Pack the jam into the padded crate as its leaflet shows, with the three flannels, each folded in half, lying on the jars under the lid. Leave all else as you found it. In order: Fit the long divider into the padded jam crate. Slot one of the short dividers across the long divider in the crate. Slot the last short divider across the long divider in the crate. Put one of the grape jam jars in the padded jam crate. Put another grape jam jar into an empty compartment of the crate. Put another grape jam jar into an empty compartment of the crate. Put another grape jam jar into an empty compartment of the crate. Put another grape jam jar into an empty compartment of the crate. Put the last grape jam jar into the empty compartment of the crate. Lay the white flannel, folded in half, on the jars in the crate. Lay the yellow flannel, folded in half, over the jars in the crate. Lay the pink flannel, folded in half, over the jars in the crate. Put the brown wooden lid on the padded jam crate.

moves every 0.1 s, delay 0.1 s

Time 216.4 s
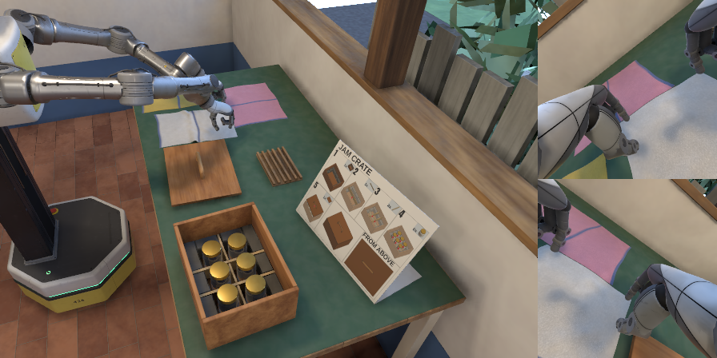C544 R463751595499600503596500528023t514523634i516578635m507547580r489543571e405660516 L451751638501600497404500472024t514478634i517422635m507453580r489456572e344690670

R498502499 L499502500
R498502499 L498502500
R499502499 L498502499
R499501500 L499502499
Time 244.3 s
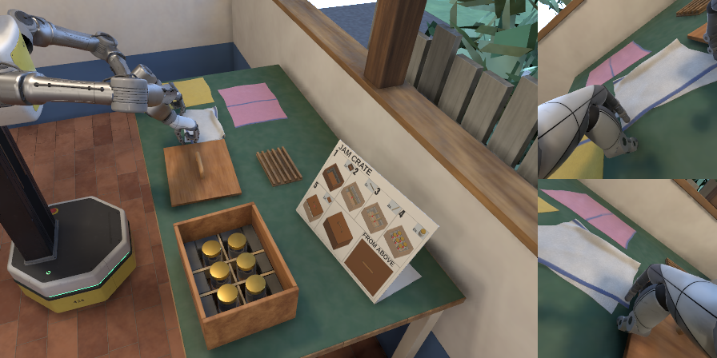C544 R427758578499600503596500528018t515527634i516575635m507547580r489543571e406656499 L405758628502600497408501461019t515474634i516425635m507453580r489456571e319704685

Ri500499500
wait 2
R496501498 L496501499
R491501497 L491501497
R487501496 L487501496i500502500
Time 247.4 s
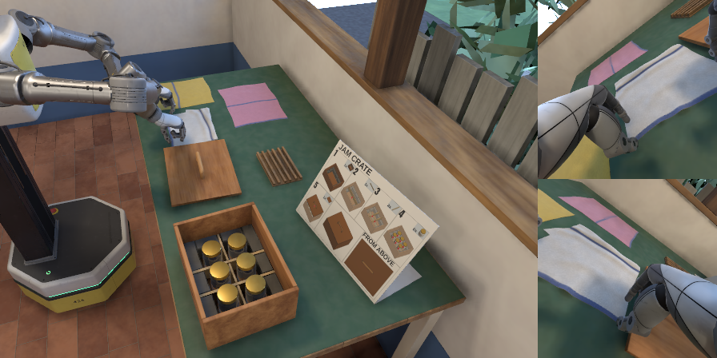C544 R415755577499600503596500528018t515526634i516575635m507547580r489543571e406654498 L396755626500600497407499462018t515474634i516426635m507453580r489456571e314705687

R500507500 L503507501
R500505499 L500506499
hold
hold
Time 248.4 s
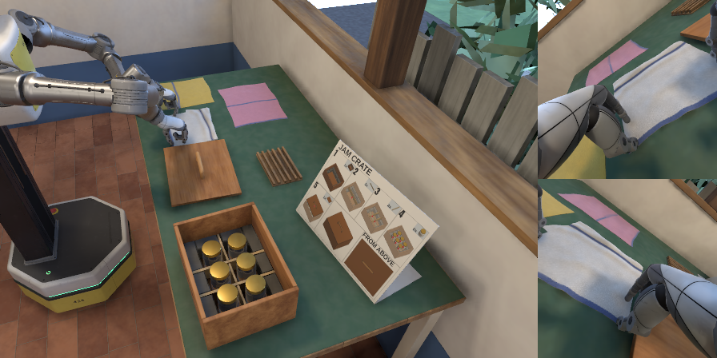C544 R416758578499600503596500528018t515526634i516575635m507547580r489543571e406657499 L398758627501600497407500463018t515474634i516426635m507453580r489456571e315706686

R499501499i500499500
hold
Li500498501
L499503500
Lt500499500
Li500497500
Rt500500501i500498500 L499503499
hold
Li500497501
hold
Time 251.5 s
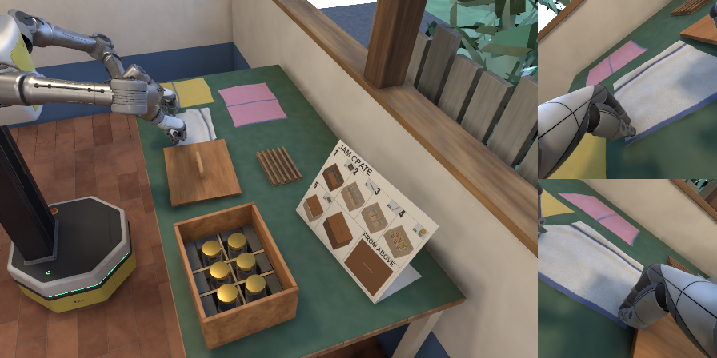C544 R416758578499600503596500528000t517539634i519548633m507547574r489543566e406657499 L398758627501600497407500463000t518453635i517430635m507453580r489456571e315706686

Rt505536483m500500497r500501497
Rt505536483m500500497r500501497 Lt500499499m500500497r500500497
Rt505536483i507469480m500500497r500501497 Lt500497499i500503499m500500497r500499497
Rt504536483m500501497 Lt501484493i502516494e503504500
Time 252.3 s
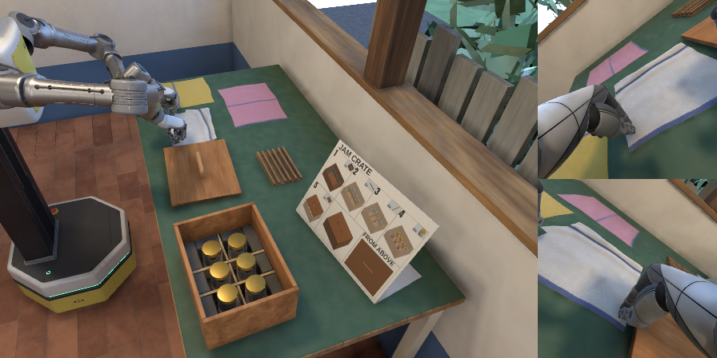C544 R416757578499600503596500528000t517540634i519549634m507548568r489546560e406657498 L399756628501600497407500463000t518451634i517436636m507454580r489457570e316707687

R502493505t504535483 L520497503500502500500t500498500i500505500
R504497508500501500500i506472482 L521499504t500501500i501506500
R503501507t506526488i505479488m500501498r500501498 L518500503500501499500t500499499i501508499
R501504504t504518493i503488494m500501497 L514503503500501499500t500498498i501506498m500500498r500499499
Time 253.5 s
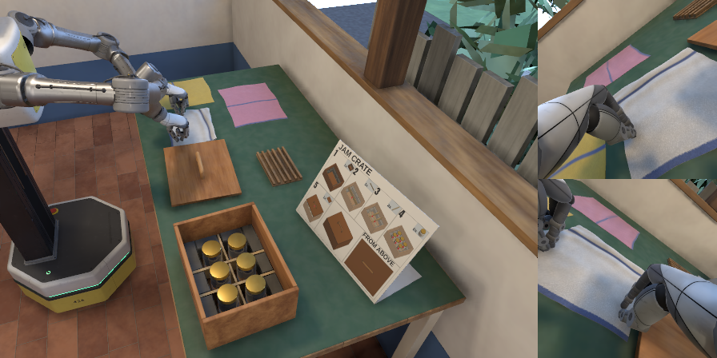C544 R418757581499600503596500528000t516537633i519558635m507547576r489544568e406657501 L411757630501600497406500466000t517457635i518444636m507454579r489456571e321704684

Rt500502501
R499500499t501504500i500498499 L499500500i500498500
R499501499t501504500i500499500 L499501500t501496499
Rt501504500
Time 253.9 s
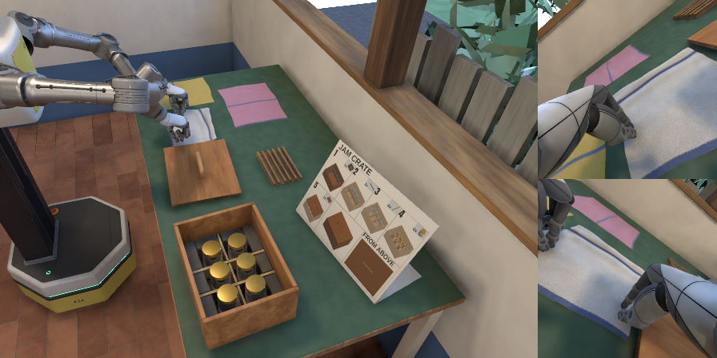C544 R418758581499600503596500528000t517539634i518556636m507547580r489543571e406657501 L411758630501600497406500466000t517457635i518444636m507453579r489456571e321704684

R499501500t501504500i500499500 L499501499
R499501500t501504500 L499501499t501497499
R499501500t501504500i500498499
Rt501505500i500496499 Lt504478494i502514494m500500499r500500499
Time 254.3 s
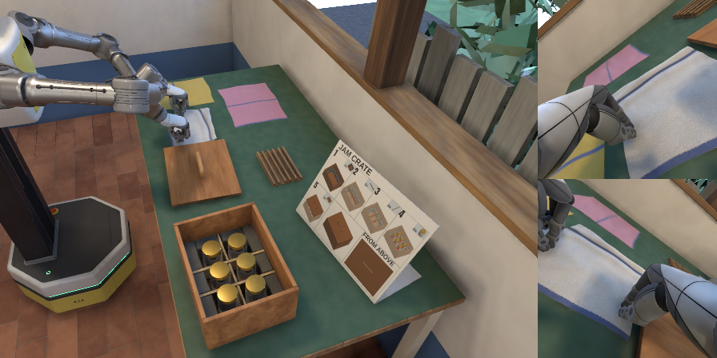C544 R418758581499600503596500528000t517542634i518557636m507547580r489543571e406658502 L411758630501600497406500466000t517457635i518444636m507453579r489456571e321705684

Rt501505500i500495499 Lt504464487i505527486m500500497r500500497
Rt501506500 Lt506456480i507533479m500500496
Rt501510497i501491497 Lt506457479i508535479r500500497
Rt503525490i504478490m500500497r500500497 Lt505460480m500500497r500500497
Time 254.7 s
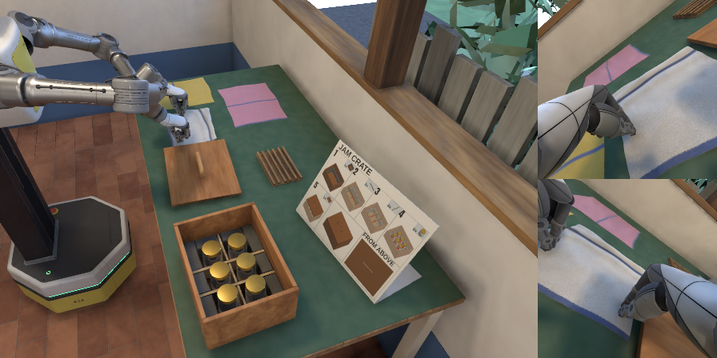C544 R418758581499600503596500528000t517543636i518555636m507547580r489543571e406658502 L411758630501600497406500466000t518452635i518443636m507453576r489456568e321705684

R497501499t505538481i507466481 L498500499t505461480i508537479m500500497r500500497
R492501497t506541479i508463478m500500496r500500497 L492501498t505461480m500500497r500499497
R486501496t505540479m500500497r500500497 L486501496t505461480m500500497r500499497
R483501495t505539480m500500497r500500497 L483501496t505462480m500500497r500499497
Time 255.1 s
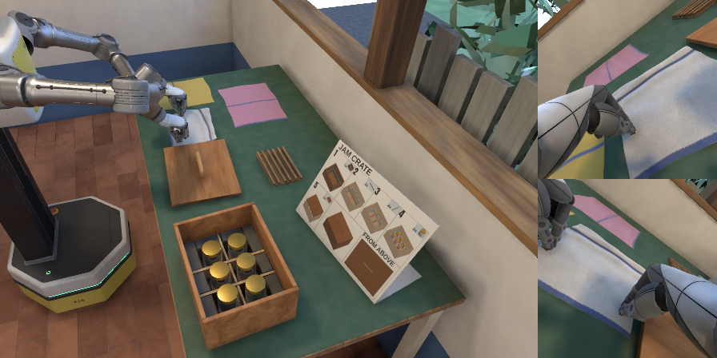C544 R416758581499600503596500528000t518546635i518555636m507548577r489543568e406658501 L409758629502600497406500466000t518451635i517441636m507453573r489455564e321705684

R482501495t505538480m500500497r500500497 L482501495t505462480i508539478m500500497r500499497
R482501495t505538480m500500497r500501497 L482501496t505463480m500500497
R482501495t505538480m500500497r500501497 L482501495t505462480m500499498r500499498
R482501495t505538480m500500497r500501497 L483501495t505463480m500499498r500499499
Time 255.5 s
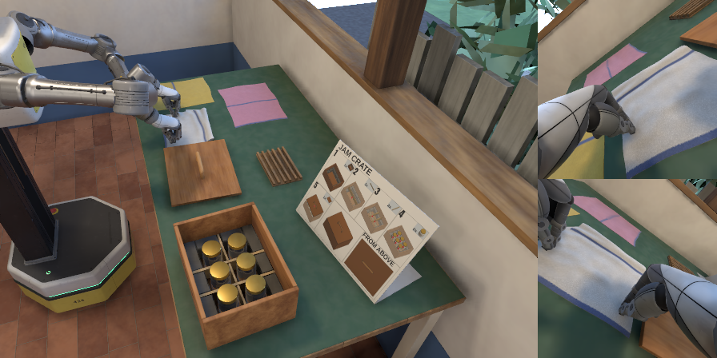C544 R409758579499600503596500528000t518546635i518555636m507548573r489544564e406659501 L402758627502600497406501466000t518450635i518441636m507453569r489454561e317707686

R482501495t505538480m500500497r500501497 L483502495t505463480m500499498
R482501495t505538480m500500497r500501498 L482502495t505463480m500499499
R482501495t505538480m500501497r500501499 L482501495t505463480
R483501495t505538480r500501499 L482501496t505463481
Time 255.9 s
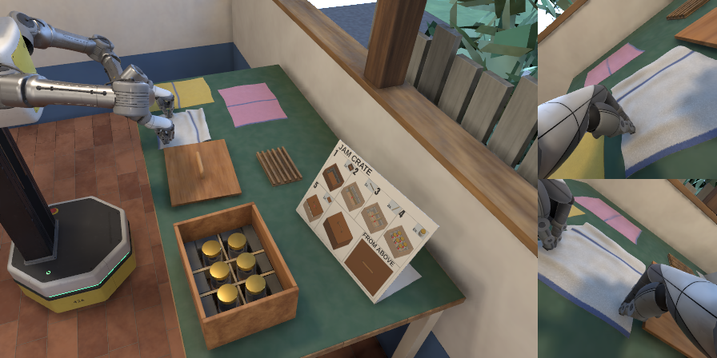C544 R403758577499600503596500528000t518546635i518555636m507548569r489545561e406660501 L396758626502600497406501466000t518450635i518441637m507451568r489453560e313709686

R483501495t505538480 L482502496t505463480
R482501495t505538480 L482501496t505463480
R482501495t505538480 L482501495t505463480
R482501495t505538480 L483501495t505463480
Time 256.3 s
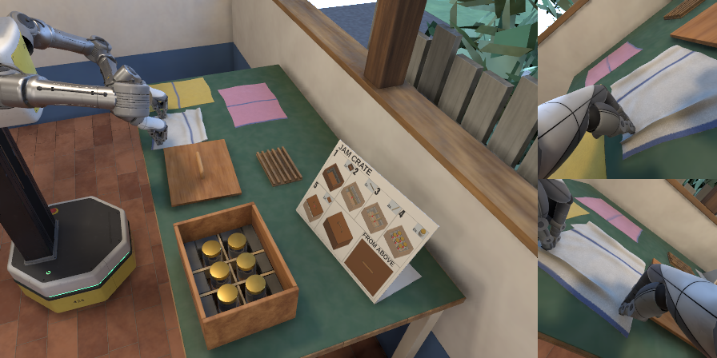C544 R396758576499600503596500528000t518546635i518555636m507549568r489546560e406661502 L389758624502600497406501466000t518450635i518441637m507451568r489453560e310710687

R482501494t505538480 L483501495t505463480
R482501495t505538480 L483501495t505463480
R482501495t505538480 L482502495t505463480
R482501495t505538480 L482501495t505463480
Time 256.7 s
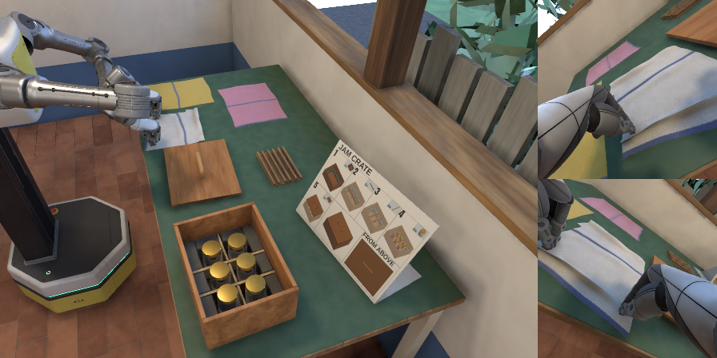C544 R390758574499600503596500528000t518546635i518555636m507549568r489546560e406663503 L382758623502600497406501466000t518450635i518441637m507451568r489453560e306712688

R484501495t505538480 L484501496t505463481
R487501496t505538480 L487502496t505463480
R491501497t505538480 L491502497t505463480
R495501498t505538480 Lt505463480
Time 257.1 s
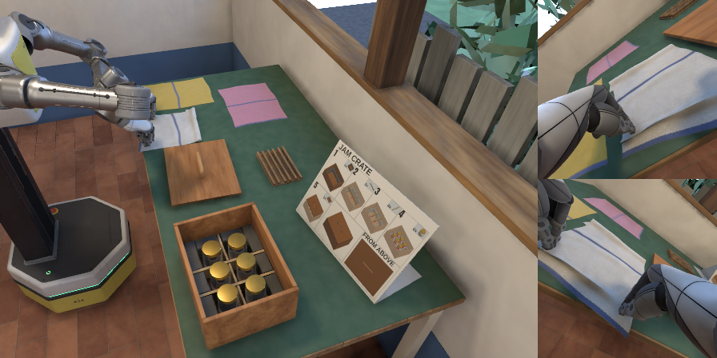C544 R384758573499600503596500528000t518546635i518555636m507549568r489546560e406665504 L377758621502600497406501466000t518450635i518441637m507451568r489453560e303714688

Rt505538480 L497501499t505463480
Rt505538480 Lt505463481
Rt505538480 Lt505463481
Rt505538480 Lt505463480
Rt505538480 Lt505463480
Rt505538480 Lt505463480
Rt505538480 Lt505463480
Rt505538480 Lt505463480
Rt505538480 Lt505463481
Rt505538480 Lt505463481
Rt505538480 Lt505463480
Rt505538480 Lt505463480
R499496499t505538480 L500497500t505463480
R501491499t505538480 L501491500t505463480
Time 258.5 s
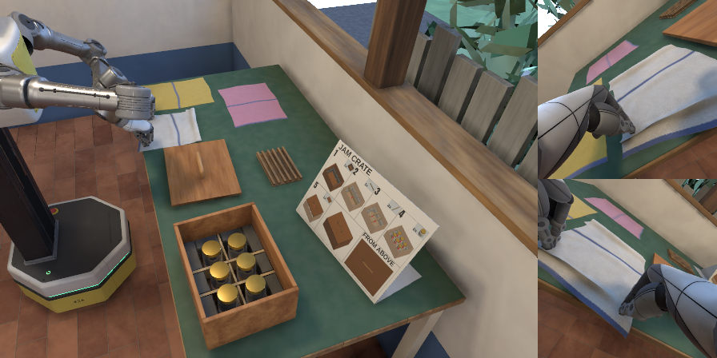C544 R384758573499600503596500528000t518546635i518555636m507549568r489546560e406665504 L376758621502600497406501466000t518450635i518441637m507451568r489453560e303714688

R503487500t505539480 L503487500t505463480
R503486500t505539480 L503486500t505463480
R503488500t505539479 L503488500t505463480
R501491500t500500499i500501500m500499502r500500502 L502491500t505463480
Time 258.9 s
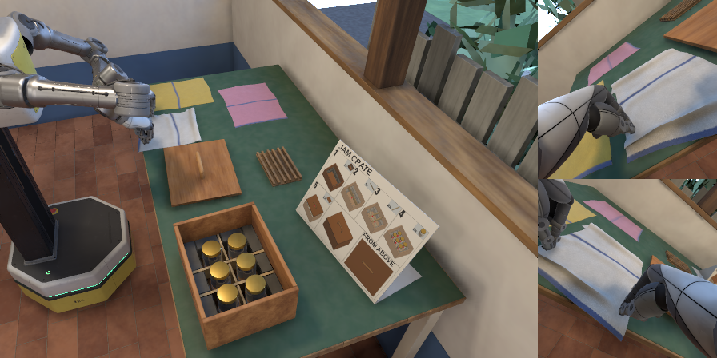C544 R385754573499600503596500528000t518545635i518555635m507549568r489546560e406661504 L377754621501600497406500466000t518450635i518441637m507451568r489453560e304713688

R500495500t500499499m500499506r500498505 L501495500t499504500i500504499m500501504r500501503
Rt501504498i501497499m500499508r500498507 Lm500502507r500502506
Rt502512495i502489496m500501500r500501500 Li500503499m500501508r500503508
Rt501505498i501495499m500500497r500501497 Lt501495498i501507498
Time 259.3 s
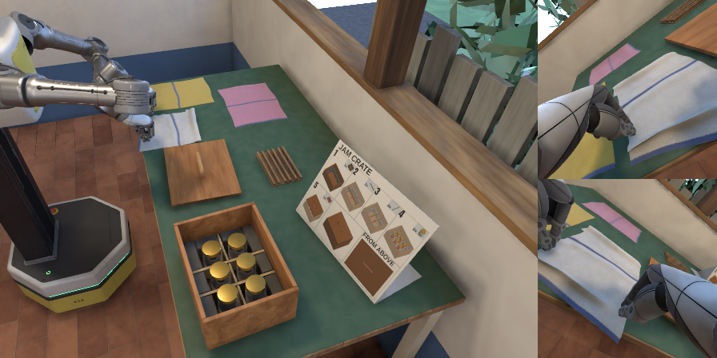C544 R385752573499600503596500528000t517544635i518557636m507547573r489544565e406660503 L378752621501600497406500466000t518454635i517442636m507453572r489455563e306712688

Rm500500497r500501498 Lt502491497i502509497m500499498r500499499
Ri501496499m500499501r500499501 L499499499t501495498i501506498m500500497r500500497
R502499500t500502498i500499499m500500502r500499502 L501499500t500498499i500503499
R508499502t499492500i499510502m500500504r500499504 L506499501t499509500i499492501m500501502r500501502
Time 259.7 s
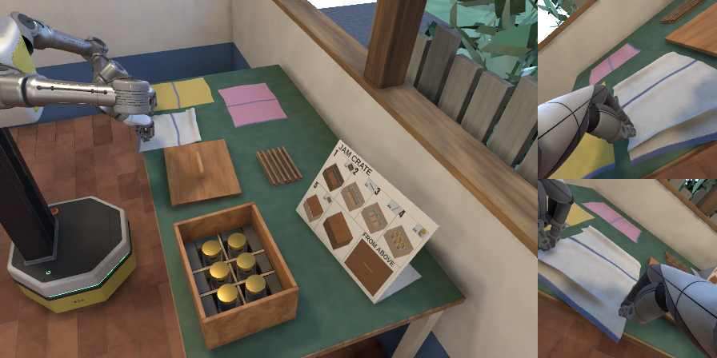C544 R385752573499600503596500528000t517543634i519556636m507547571r489546563e406660503 L378752621501600497406500466000t518455635i518443636m507452573r489455566e306712688

R514499504t497480500i498523502m500500507r500499506 L510499503500501500500t497521500i499480501m500500506r500500505e507494501
R516499504500499499500t496476500i497528502r500499506 L512500503t497521500i499476500m500500506r500500506e507493502
R517499504i498524500m499500505r500499504 L513500503t497518499i499482499m500500502
R517499504t499492499i499514498 L513499503500501499500m500500502
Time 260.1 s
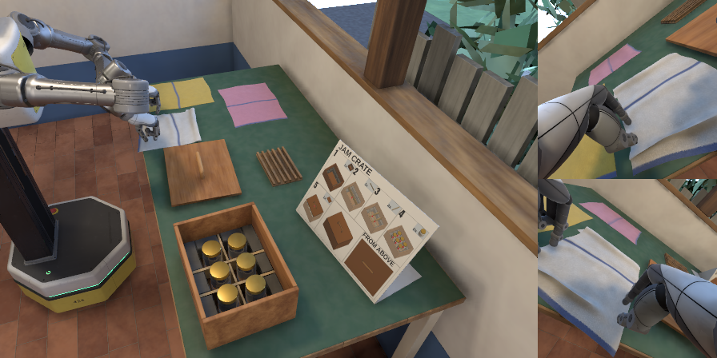C544 R390752574499600503596500528017t515526634i517573639m507547578r489544569e406658502 L382752623501600497406500466016t515472635i517426637m507453578r489456570e308710689

R516499505i500503498r500500501 L512499503
R517499505i500499498 L512499504
R517499505501499499500 L513499504501501499500
R517499504 L514499503
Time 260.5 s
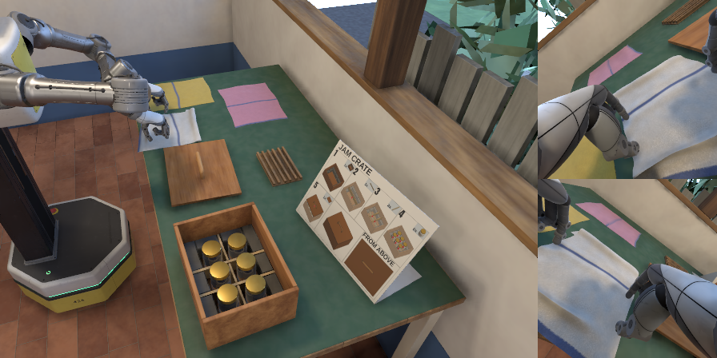C544 R398752577500600503596500528030t513519633i516583636m506547580r489544571e406656501 L388752624501600497406500467029t513481634i516418636m507453580r489456571e310709689

R517499504t500501501 L513499503500501500500
R517499505i500499500 L513499503t500499500
R516499505 L513499504500501499500
R516499504500499499500t500501500 L512499503
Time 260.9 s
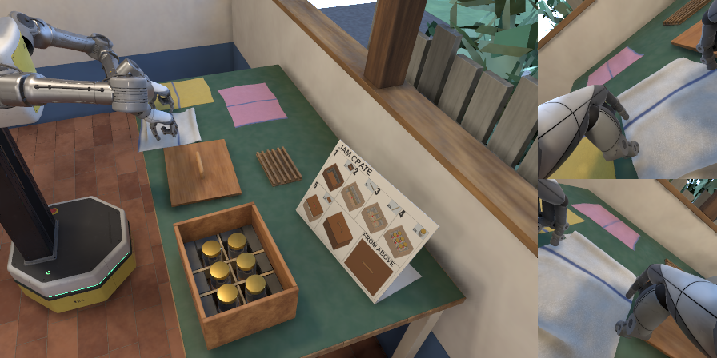C544 R406752579500600503596499529030t513519634i516583635m506547580r489544571e406655500 L394752626501600498405500469029t513481634i516418636m507453580r489456571e312707688

R516500504 L511501503e507496499
R516503504 L510505503
R513506503 L508508502500501500500
R507509502 L504509501
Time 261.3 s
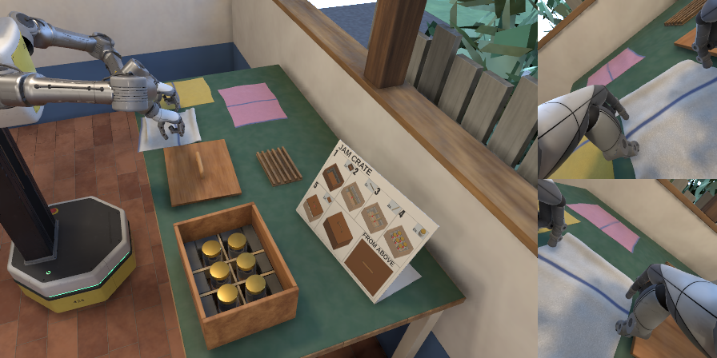C544 R413752581501600503595498530029t514520634i517582635m506547580r489544571e406655500 L399753627502600498405501469028t514480634i516418636m507453580r489456571e315706688

R502509501 L500508500
R500507500 L499505499
R499504499 L499502499
hold
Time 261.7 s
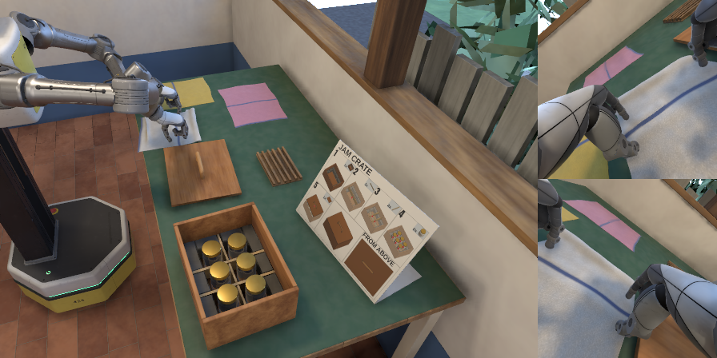C544 R415756581501600503595498530029t514520634i517582635m506547580r489544571e406658501 L400757627502600498405501470028t514480634i516418636m507453580r489456571e314708687

L499500500
hold
hold
R499502499 L499502500
R499505499 L499505499
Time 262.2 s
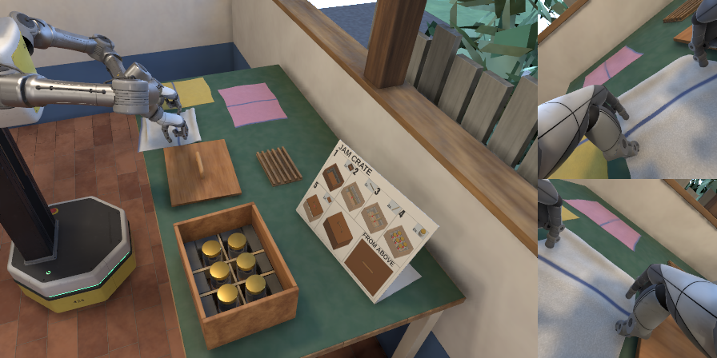C544 R415757581501600503595498530029t514520634i517582635m506547580r489544571e406658501 L400757627502600497405501470028t514480634i516418636m507453580r489456571e314708687

R499504500
R499501500
Li500501499
hold
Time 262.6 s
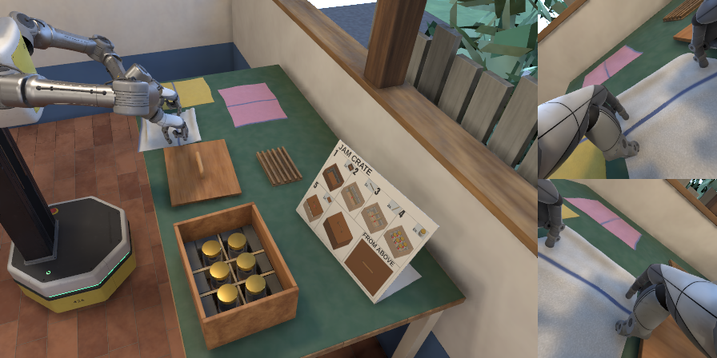C544 R415758581501600503595498530029t514520634i516582635m506547580r489544571e406659501 L400758628502600498405501470028t514480634i516418636m507453580r489456571e314709686

hold
R500500499 L500501499
R500501499i500499500 Lt500501500
Li500500501
R499502500i499499500
L499502499
R499502499 Lt500500501i500499500
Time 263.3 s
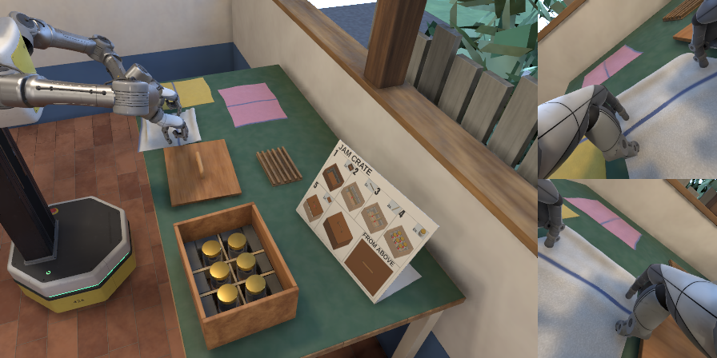C544 R415758581501600503595498530029t514520634i516582635m506547580r489544571e406659501 L400758628502600498405501470028t514480634i516419635m507453580r489456571e314709686

hold
L499501499
Li500499500
Ri500498500 Lt500501500
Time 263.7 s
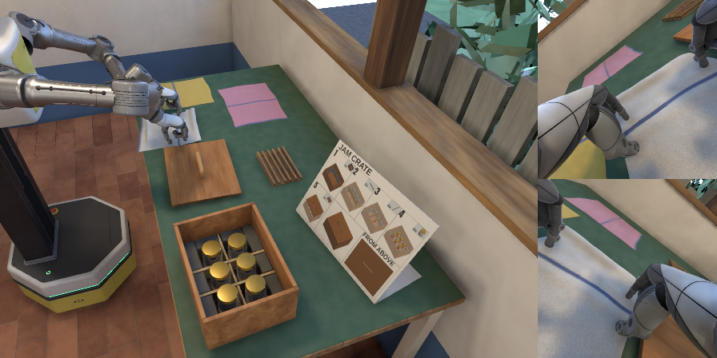C544 R415758581501600503595498530029t514520634i516582636m506547580r489544571e406659501 L400758628501600498405501470027t514480635i516419635m507453580r489456571e314709686

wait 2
Rt500503500i500496500 Lt501496500i500504500
Rt501504500i500494500 Lt501495500i500505500
Li500505500
Rt501505500i500494500 Lt501494500i500505500
Ri500493500 Li500505500
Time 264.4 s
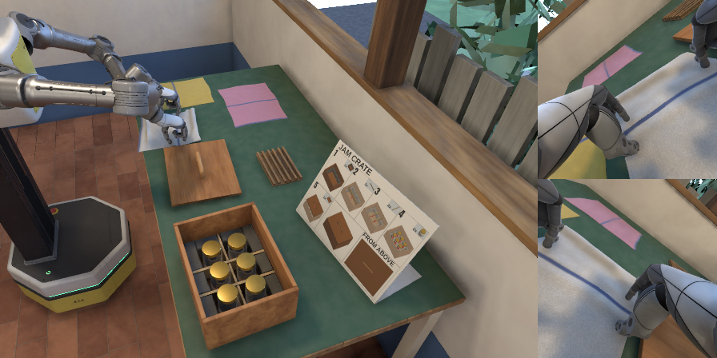C544 R415758581501600503595498530026t514521634i516579636m506547580r489544571e406659501 L400758627501600498405501470025t514478635i516422636m507453580r489456571e314709686

Rt501505500i500493500 Lt501493500i500506500
R500502500t501505500i500492499 Li500506500
Rt501506500i500492499 L501501500t500497499i500506500
Rt500502500i500492500 Li500506500
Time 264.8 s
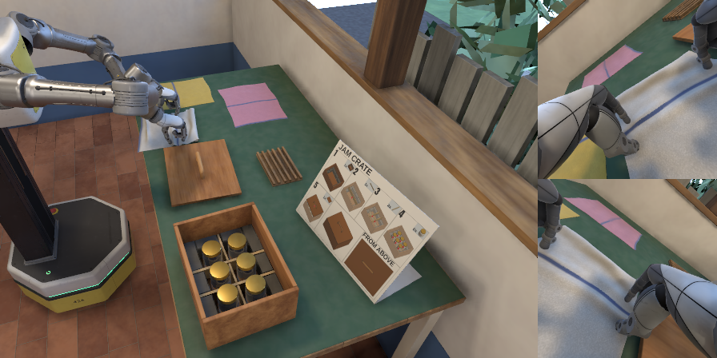C544 R415758581501600503595498530023t514521635i516572636m506547580r489544571e406659501 L400758627501600498404500470021t514478635i516428636m507453580r489456571e314709686

R500501500 Li501507500
Ri501494500 L499501499i501507500
Ri501493499 Li501508499
Ri501493500 Li501506499
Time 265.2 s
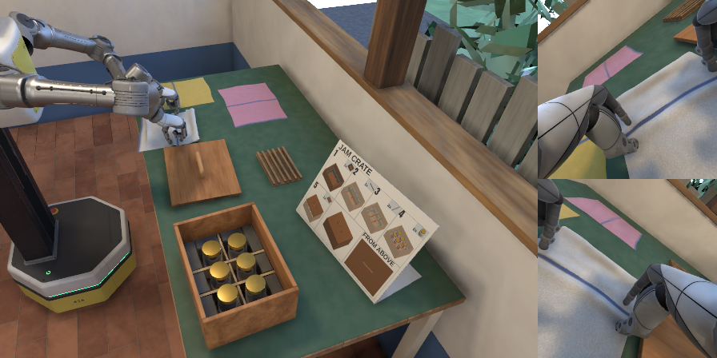C544 R415758581500600503595499530019t514520635i517564636m506547580r489544571e406659501 L401758628502600498405501470016t514475634i516432637m507453580r489456571e314709686

Ri500495500 L498502499500500500500t501486497i503518494m500500498r500500499
Ri500495500 Lt503472492i506530487m500500496r500500497
R500502499i501494499 Lt504464487i507536481
Ri501494499 L499501499t502474489i505524486m500500497r500500497
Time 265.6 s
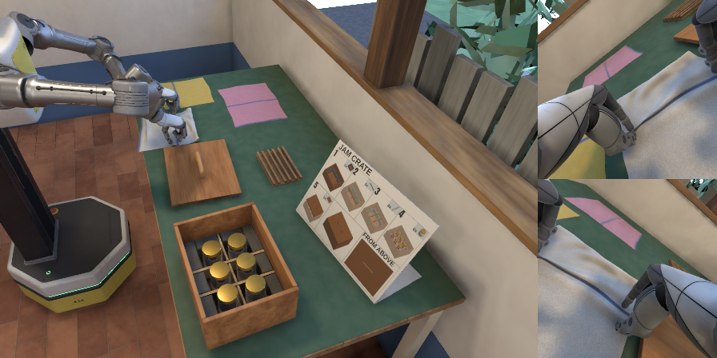C544 R415758581501600503595499530016t514521635i518558636m506547580r489544571e406659501 L400759628502600498405501470000t516463632i519448632m507453577r489456569e313709686

Ri501495499 Lt502473489m500500497r500500497
Rt501513498i501494498 Lt502472489i505525486m500500497r500500497
Rt503528493i504480491m501500497r500500497 L500501500t503472488i506526485m500500497r500500497
R500501500t501509499i500496499m501500500r500499500 L500502500t503471487i506528484m500500497r500499497
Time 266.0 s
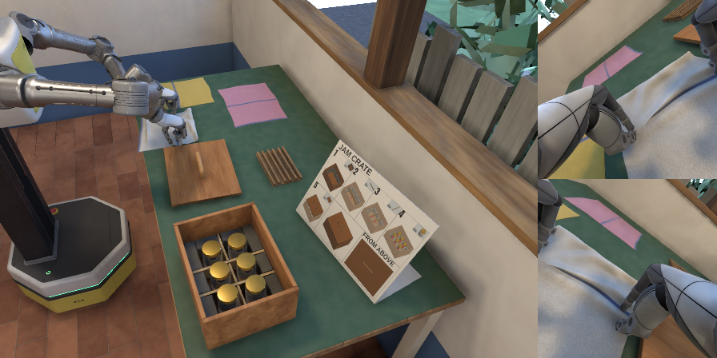C544 R415758581500600503595499530009t514523634i519549633m506547580r489544571e406659501 L400759627502600498405501470000t516463632i519448633m507453574r489456566e313709686

Rt501516496i502489494m500500498r500500498 Lt503470487i506528484m500500497r500499497
R499500500t502525491i504479487m500500497r500500497 Lt503469487i506528484m500500497r500499497
Rt503532487i506473482 L499501501t503468486i506529483m500500497
R499501500t499499501i498509503m500500503r500500503 Lt504467486i506530483m500499498r500499498
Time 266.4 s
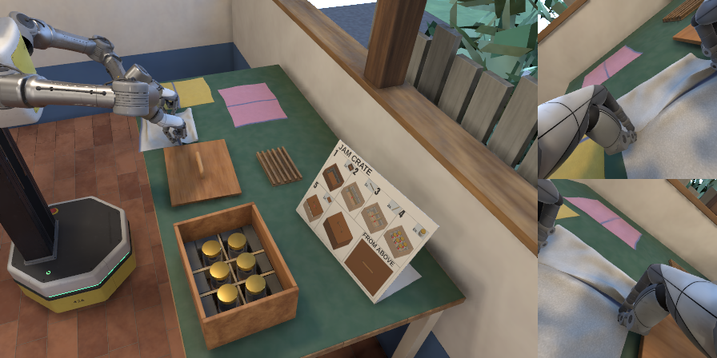C544 R415759581501600503595498530000t516533633i520542631m507547576r489544568e406660501 L400759627502600497405501470000t516464633i519450633m507453570r489455562e314709686

Rt500502502r500500504 Lt504466485m500499498
Rt501505501 Lt504465485i506530482r500498499
R499502500t501506501i499504502 Lt504464484i506530481
Rt501507500 Lt505462484i507531480
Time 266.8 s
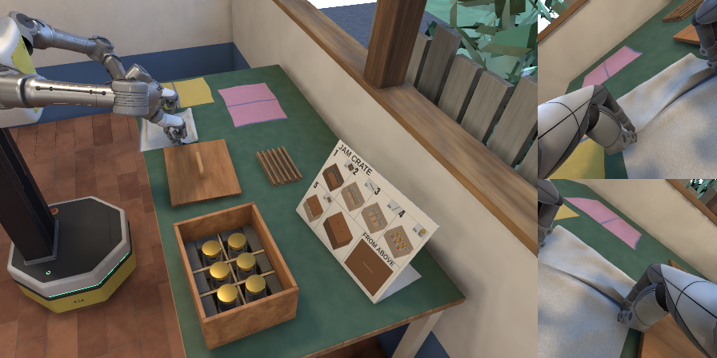C544 R415758581501600503595498530000t516535635i519551634m507547580r489543571e406659501 L400759627502600498405501470000t516465634i519451633m507452568r489454560e314709686

Rt501503499 Lt505461484
Rt501512497i501494498m500500499 Lt505461483
Rt503526490i504481491m500500497r500500497 Lt505461483
Rt505538483i506470482m500500496 Lt505461482i507532479
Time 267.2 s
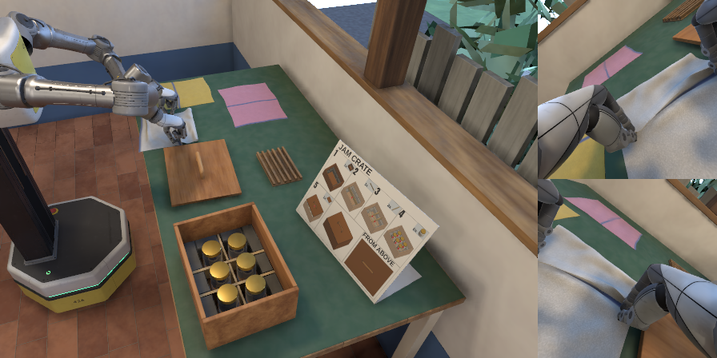C544 R414758581501600503595499530000t516536635i519550634m507547580r489543571e406659501 L400758627502600497405501470000t516464634i519451634m507452567r489453560e314709686

R500500500500500500500t505540481i506470481r500500497 L500500500t505461482
Rt505540482i506472482m500500497r500500497 Lt505461482
Rt505539481i506471481m500500497r500500497 Lt505461482
Rt505540481m500500497r500500497 Lt505461482
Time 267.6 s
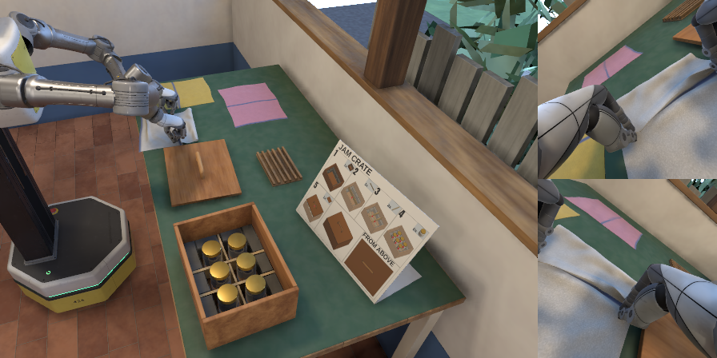C544 R415758581500600503595499530000t517539635i519548633m507547575r489544567e406659501 L400758627502600497405501470000t516464634i519451634m507452567r489453560e314709686

Rt505540481m500500497r500501497 Lt505461482
R499499500t505540481m500500497r500501497 L499499500t505461482
Rt505540481m500500497r500501497 Lt505462482
Rt505540481m500500497r500501497 Lt505462482
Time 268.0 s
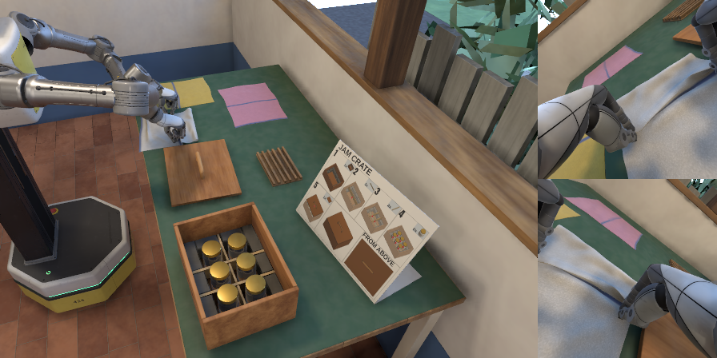C544 R414758581500600503595499530000t517539635i519548633m507547571r489545563e406659501 L400758627502600498405501470000t516464634i519451634m507452567r489453560e314709686

Rt505540481i506469480m500501497r500501498 Lt505462482
Rt505540481r500501499 Lt505461482
Rt505540481r500501499 Lt505461482
Rt505539480i507468479 Lt505462482
Rt505540480 Lt505462482
Rt505538481i506469480 Lt505462483i507531480
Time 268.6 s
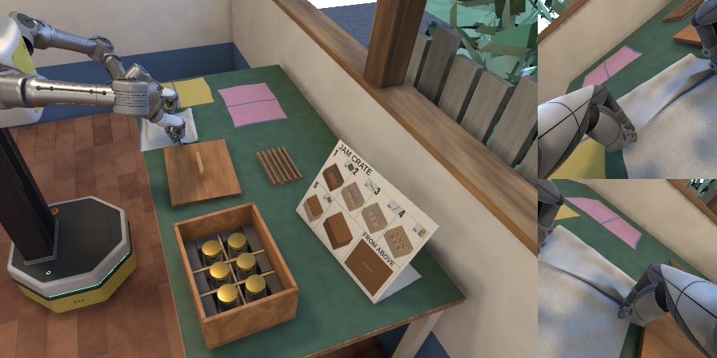C544 R414758581500600503595499530000t517540635i519549634m507548568r489546560e406659501 L400758627502600498405501470000t516464634i519451634m507452567r489453560e314709686

Rt503527489i504482490m500499503r500499503 Lt503473490i504519489m500500503r500502503
Rt500506496i499505500m500498508r500498508 Lt501491497i500496499m500502508r500501505
Rt499493499i497518502m500499507 Lt499503500i497480503m500501508r500503508
Rt498491499i497519502m500500507r500499506 Lt499505500i497481501m499500507r500501506
Rt498492501i498513501m500500503r500499505 L499499499t499508501i498484501m499500506r500501505
